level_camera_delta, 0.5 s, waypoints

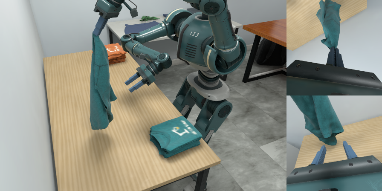R -67 589 923, -81 50 -30, -35 -1 94, 55. L -172 287 829, -52 85 -4, -30 -23 -93, 2. Base. Camera 1619, 0 57 82, 100 0 0

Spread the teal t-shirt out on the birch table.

R481496461500514499500 L500500500500500500498 B500500500
